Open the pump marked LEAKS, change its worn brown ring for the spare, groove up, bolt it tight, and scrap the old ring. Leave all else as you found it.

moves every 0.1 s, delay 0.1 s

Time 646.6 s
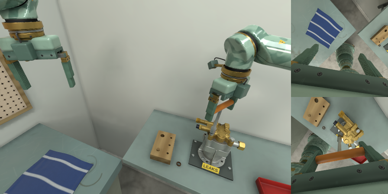C533 R561573342500600500580500560104e613527291 L432545338500600500599500510110e397505276

R500499499500443500500
R500499499500443500500
R500499499500444500500
R500499500500444500500
R500499499500443500500
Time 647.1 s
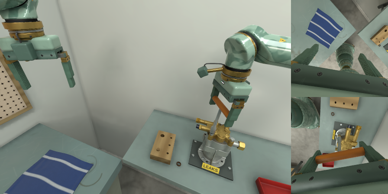C533 R561574343500600500490500600104e612524291 L432545338500600500599500510110e397505276

R500499499500443500500
R500499499500448500500
R500500500500466500500
R500502500
R500504500500498500500
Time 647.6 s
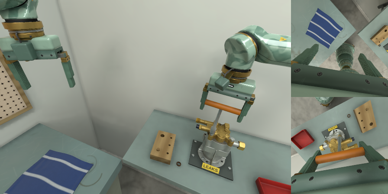C533 R561574343499600501416499554104e612522290 L432545338500600500599500510110e397505276

R500504499
hold
hold
hold
R500499500500522500500e500498499
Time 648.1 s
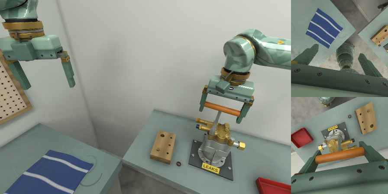C533 R561575342499600500415499553104e612523290 L432545338500600500599500510110e397505276

R500499500500545500500
R500499500501556500500
R500499500501557500500
R500499500501556500500
R500499500501556500500
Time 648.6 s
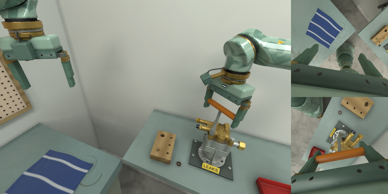C533 R561575342499600500471500596104e612524290 L432545338500600500599500510110e397505276

R500499500501556500500
R500499500500556500500
R500499500500557500500
R500499500501557500500
R500499500501557499500
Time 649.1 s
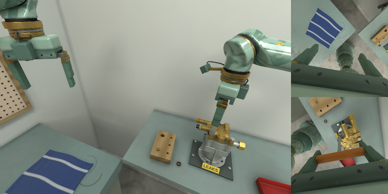C533 R561575342499600499566501575104e613527291 L432545338500600500599500510110e397505276

R500499500500557500500
R500499501500557500500
R500499500501556500500
R500499500501556499500
R500499500501556499500
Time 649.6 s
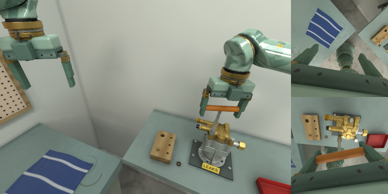C533 R561575342499600500596501472104e613531292 L432545338500600500599500510110e397505276

R500499501500556500500
R501500501500556500500
R500500500501557500500
R500500500501557499500e501505500
R500499501501556500500
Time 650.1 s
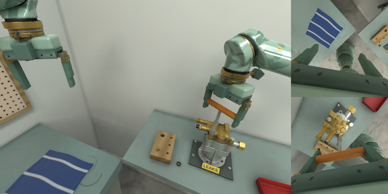C533 R561575342499600500526500403104e613534293 L432545338500600500599500510110e397505276

R500499501500557500500
R500499501501557500500
R500499500501556500500
R500499500501556500500
R500499501501553500500
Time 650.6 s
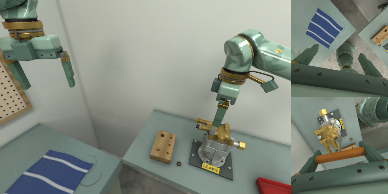C533 R561575342499600500438499421104e613537294 L432545338500600500599500510110e397505276

R500496501501534500500
R500492501501509500500
R500493500501479500500
R500497499500457500500
R500499499500446500500
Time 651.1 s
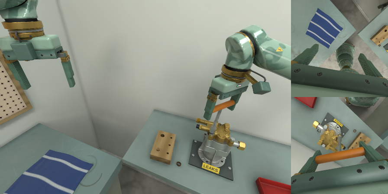C533 R561574343499600500418499442104e612537294 L432545338500600500599500510110e397505276

R500499499500444500500
R500499499500444500500
R500499499500443500500
R500499499501444500500
R500499499501444500500
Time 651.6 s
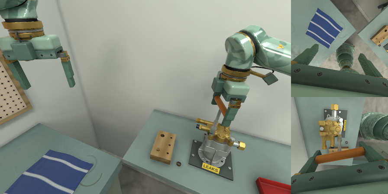C533 R561574343499600500496499400104e613534293 L432545338500600500599500510110e397505276

R500499499500444500500
R500499499500444500500
R500499499500443500500
R500499499501444500500
R500499499501443500500
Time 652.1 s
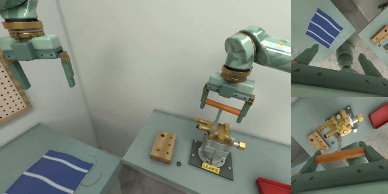C533 R561574342499600499583501444104e613530292 L432545338500600500599500510110e397505276

R500499499500444500500
R500499500500444500500
R500499499500444500500
R500499499501444500500
R500499499500444500500
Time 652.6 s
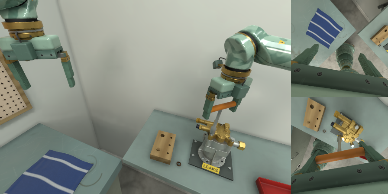C533 R561574342499600500586501551104e613526291 L432545338500600500599500510110e397505276

R500499499500444500500
R500499500500444500500
R500499499500443500500
R500498500500443500500
R500499499500444500500
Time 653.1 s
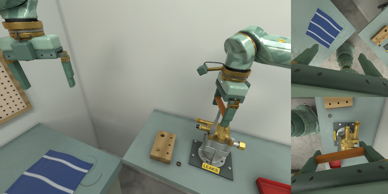C533 R561574342500600500510500599104e612524291 L432545338500600500599500510110e397505276

R500499499500444500500
R500499500500444500500
R500499500500447501500e499493498
R500501499500466501500
R500503499500486500500
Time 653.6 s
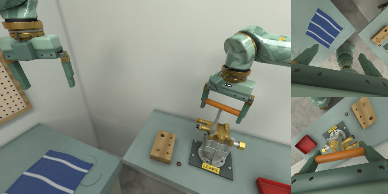C533 R561574343499600500418499557104e612521290 L432545338500600500599500510110e397505276

R500503499
R500503500
hold
hold
R500500499501500500500
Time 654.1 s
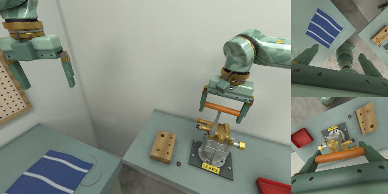C533 R561575343499600500415499553104e612522290 L432545338500600500599500510110e397505276

hold
hold
R500499500500523500500
R500499500500545500500
R500499500500556500500
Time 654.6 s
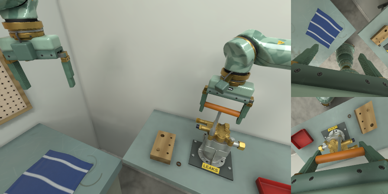C533 R561576342499600500421499562104e612522290 L432545338500600500599500510110e397505276

R500499500500557500500
R500499500501556500500
R500499500501557500500
R500499500501556500500
R500499500500557500500
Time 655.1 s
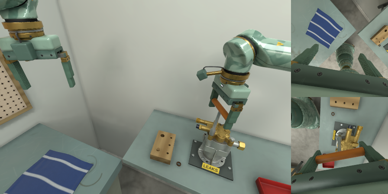C533 R561576342499600500521501598104e613526291 L432545338500600500599500510110e397505276

R500499500501557500500
R500499500501557500500
R500499500501557499500
R500499500500557500500
R500499500500557500500
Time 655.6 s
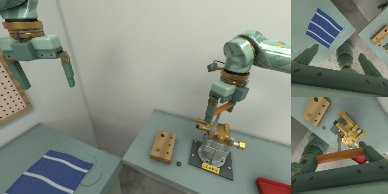C533 R561576342499600500595501533104e613529292 L432545338500600500599500510110e397505276

R500499500500557500500
R500499500500556499500e499501501
R500499500500556499500
R500499500501556499500
R500499500501557500500
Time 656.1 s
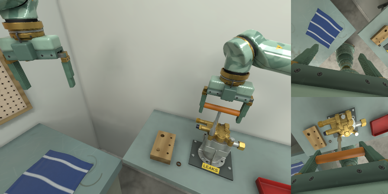C533 R561576342499600499577500436104e613531292 L432545338500600500599500510110e397505276

R500499501501556500500
R500499501500556500500
R500499501500557500500
R500499500501556500500
R500499500501557500500
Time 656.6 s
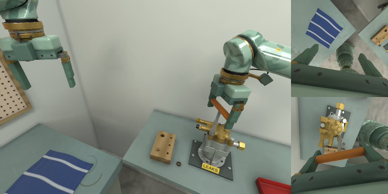C533 R561576343499600499486499401104e613535293 L432545338500600500599500510110e397505276

R500499500501557500500
R500499501501556500500
R500499501501553500500
R500495501501533500500
R500492500501510500500
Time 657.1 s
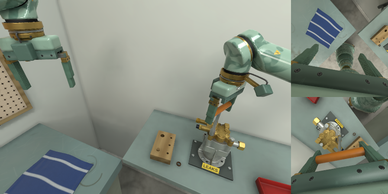C533 R561576342499600500413499450104e613539294 L432545338500600500599500510110e397505276

R500493500501479500500
R500498499500456500500
R500499499500446500500
R500499499500444500500
R500499499500444500500
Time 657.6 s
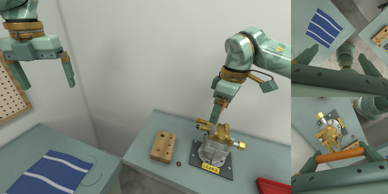C533 R561574343499600500440499420104e613536294 L432545338500600500599500510110e397505276

R500499499500444500500
R500499499500443500500
R500499499501444500500
R500499499501444500500
R500499499500443500500
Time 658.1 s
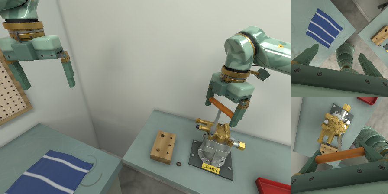C533 R561574343499600500536500407104e613532293 L432545338500600500599500510110e397505276

R500499499500444500500
R500499500500444500500
R500499500501444500500
R500499499501444500500
R500499499500444500500
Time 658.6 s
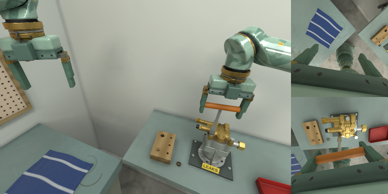C533 R561574343499600500599501483104e613529292 L432545338500600500599500510110e397505276

R500499499500443500500
R500498499500444500500
R500499499500444500500
R500499500501443500500
R500499499501444500500
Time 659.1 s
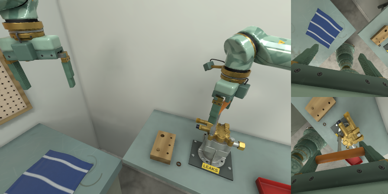C533 R561574343499600500558500581104e612525291 L432545338500600500599500510110e397505276

R501499499500443500500
R501499499500444500500
R500499500500443500500
R500499500500444500500
R500499500500444500500
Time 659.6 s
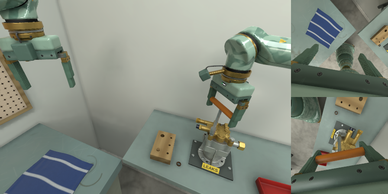C533 R561574343499600500470499595104e612523290 L432545338500600500599500510110e397505276

R500499499500447500500
R500500499500465500500
R500503499500487500500
R500504499
R500504500500500500500
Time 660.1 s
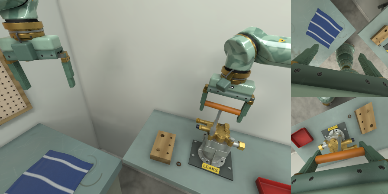C533 R561575343499600500415499552104e612522290 L432545338500600500599500510110e397505276

hold
hold
R500499499501500500500
hold
hold
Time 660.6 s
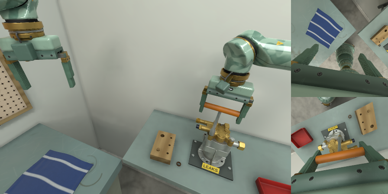C533 R561576342499600500415499552104e613523290 L432545338500600500599500510110e397505276

R500499500500523500500e499498500
R500499500500545500500
R500499500500555500500
R500499500500556500500
R500499500501557500500
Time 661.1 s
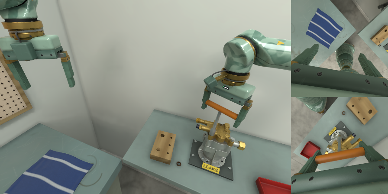C533 R561576342499600500460500592104e612523290 L432545338500600500599500510110e397505276

R500499500501557500500
R500499500501557500500
R500499500500557500500
R500499500500556500500
R500499500501556499500
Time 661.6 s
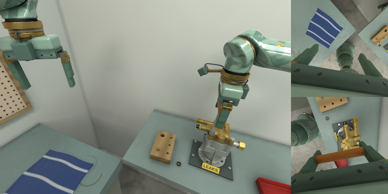C533 R561576342499600499558501582104e613526291 L432545338500600500599500510110e397505276

R500499500501557499500
R500499500501556500500
R501499500500556500500
R500499500500556500500
R500499500500557499500
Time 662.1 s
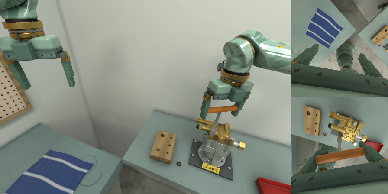C533 R561576342499600499600501493104e613530292 L432545338500600500599500510110e397505276

R500499500501557499500e500503501
R500499500501557500500
R501499500501557500500
R501500501500557500500
R500500501500557500500
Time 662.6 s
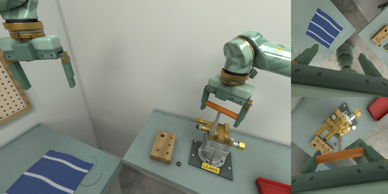C533 R561576342498600500545501411104e613533293 L432545338500600500599500510110e397505276

R500500501500556499500
R500499500501556500500
R501499500501556500500
R501499501501556500500
R500499501500557500500
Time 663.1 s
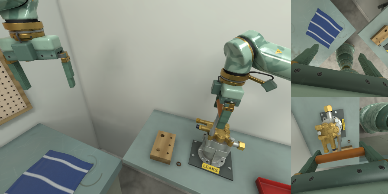C533 R561576342499600500448499415104e613537293 L432545338500600500599500510110e397505276

R500499501500553500500
R500496500501533500500
R500492500501509500500
R500493500501479500500
R500497499501457500500
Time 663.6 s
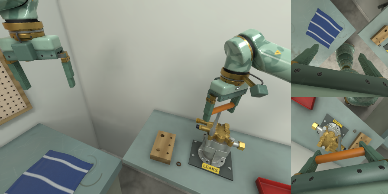C533 R561574343499600500411499455104e612538294 L432545338500600500599500510110e397505276

R500499499500446500500
R500499499500444500500
R500499499500443500500
R500499499500444500500
R500499499501444500500
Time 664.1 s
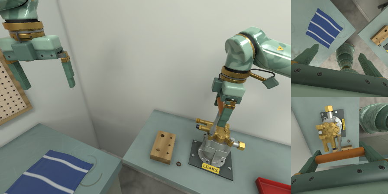C533 R561574343498600500477500403104e613535293 L432545338500600500599500510110e397505276

R500499499501444500500
R500499499500444499500
R500499499500443499500
R500499499500443500500
R500499499500444501500
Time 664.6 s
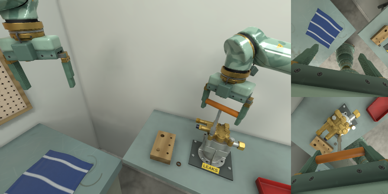C533 R561575342499600500578500437104e613530292 L432545338500600500599500510110e397505276

R500499499501444500500
R500499499501443500500
R500498500500443500500
R500499500500444500500
R500499499500444500500
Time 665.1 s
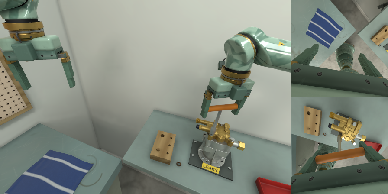C533 R561574343499600500597501524104e613528292 L432545338500600500599500510110e397505276

R500499499500444500500
R500499499500443500500e499492498
R500499500500444500500
R500499500500443500500
R500499499500444500500
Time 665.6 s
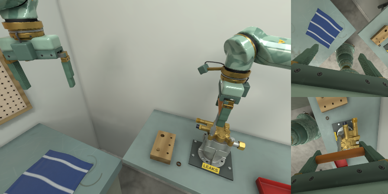C533 R561574343500600500521500598104e612523291 L432545338500600500599500510110e397505276

R501499499501443501500
R500499499500444501500
R500499500500443500500
R500499500500448499500
R500501499500466500500
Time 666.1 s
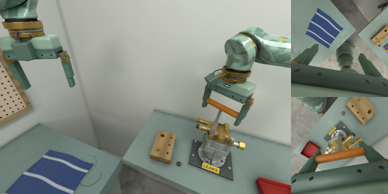C533 R561574343499600500434499576104e612522290 L432545338500600500599500510110e397505276

R500502499500487500500
R500503499
R500503500500500500500
R500502500
hold
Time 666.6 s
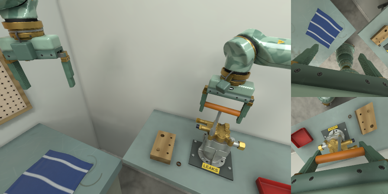C533 R561576343499600500415499552104e612522290 L432545338500600500599500510110e397505276

R500499499501500500500
hold
R500499500
R500499500500504500500
R500499500500522500500
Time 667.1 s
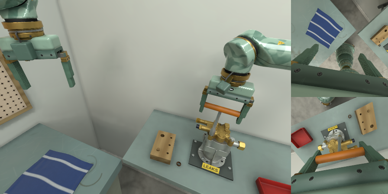C533 R561576342499600500415499552104e612522290 L432545338500600500599500510110e397505276

R500499500500542500500
R500499500501552500500
R500499500501554500500
R500499500501555500500e501502500
R500499500500555500500
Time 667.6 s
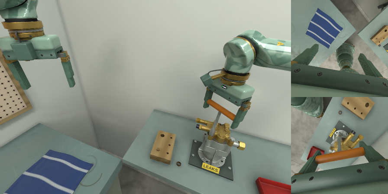C533 R561576342499600500478500597104e613524291 L432545338500600500599500510110e397505276

R500499500500556500500
R500500500501555499500
R500500500501555499500
R500499500501555500500
R501499500501555500500
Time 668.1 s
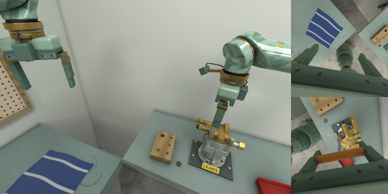C533 R561576342499600500570501571104e613527291 L432545338500600500599500510110e397505276

R500499500500555500500
R500499501500556499500
R500499500501555499500
R500500500501554500500
R501500500501554500500
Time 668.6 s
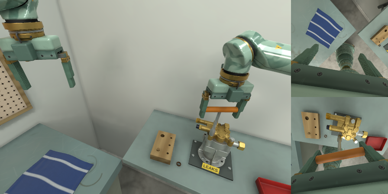C533 R561576342499600499599501489104e613530292 L432545338500600500599500510110e397505276

R501500501500555500500e500504502
R500499501500555499500
R500499501500555499500
R500499500501555500500
R501499500501555500500
